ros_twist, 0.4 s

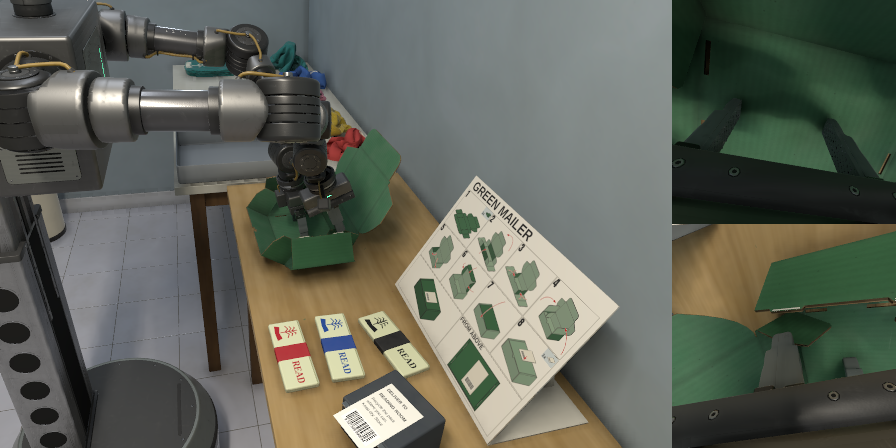R 604 -99 892, 37 5 -93, -93 -2 -37, 0. L 541 36 816, 18 0 -98, 1 -100 0, 90. Base. Camera 297 -1086 1529, 25 82 -52, 96 -26 5

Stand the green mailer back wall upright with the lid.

right_twist: {linear: {x: -0.062, y: -0.004, z: -0.033}, angular: {x: 0.00, y: 0.18, z: 0.01}}
right_gripper: {position: 0.000}
left_twist: {linear: {x: 0.000, y: 0.000, z: 0.000}, angular: {x: 0.00, y: 0.00, z: 0.00}}
left_gripper: {position: 0.090}
cmd_vel: {linear: {x: 0.000, y: 0.000}, angular: {z: 0.000}}
